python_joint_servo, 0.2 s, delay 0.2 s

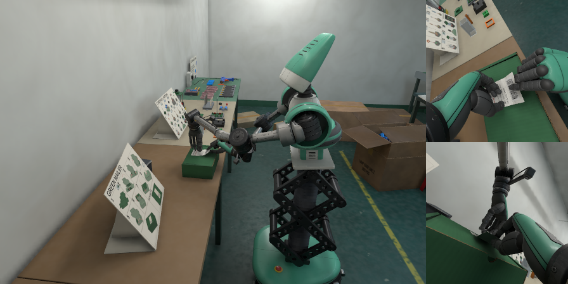R joints 49 27 -89 105 -55 -93 99, 518 -45 105, 87 -17 -47, 46 -11 88, 0, tips 16 41 124, 17 51 125, 6 45 63, -10 43 56, -22 42 51. L joints 74 0 -53 50 65 -88 -37, 567 -32 111, -15 27 -95, -19 94 29, 16, tips 15 -31 124, 20 -62 125, 4 -63 125, -13 -63 121, -28 -65 109. Torso joints 257. Base. Camera 229 1404 824, 16 -90 -41, -98 -18 0
right.servo_j([0.847, 0.478, -1.550, 1.825, -0.967, -1.632, 1.729])
right.gripper.move(0.000)
right.move_thumb(0.016, 0.041, 0.124)
right.move_index(0.017, 0.051, 0.125)
right.move_middle(0.006, 0.045, 0.063)
right.move_ring(-0.010, 0.043, 0.056)
right.move_little(-0.022, 0.042, 0.051)
left.servo_j([1.300, 0.008, -0.918, 0.871, 1.136, -1.540, -0.644])
left.gripper.move(0.016)
left.move_thumb(0.015, -0.031, 0.124)
left.move_index(0.020, -0.062, 0.125)
left.move_middle(0.004, -0.063, 0.125)
left.move_ring(-0.013, -0.063, 0.121)
left.move_little(-0.028, -0.065, 0.109)
torso.move(0.257)
base.move(0.000, 0.000, 0.000)

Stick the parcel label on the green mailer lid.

right.servo_j([0.848, 0.477, -1.549, 1.825, -0.965, -1.630, 1.728])
right.move_thumb(0.019, 0.053, 0.119)
right.move_index(0.020, 0.036, 0.119)
right.move_ring(-0.010, 0.042, 0.056)
right.move_little(-0.021, 0.041, 0.051)
left.servo_j([1.269, 0.008, -0.926, 0.861, 1.124, -1.506, -0.661])
left.move_index(0.021, -0.062, 0.125)
left.move_little(-0.028, -0.064, 0.109)
